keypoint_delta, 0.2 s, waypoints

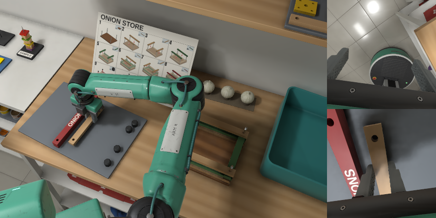R -260 1023 686, 0 100 -1, 89 0 -46, 23. L -702 849 521, 0 100 0, 91 0 40, 110. Base. Camera 1060, 2 81 58, 100 -2 0

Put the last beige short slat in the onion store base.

R511462498520500489480500510 L500500500500500499500500499 B500500500
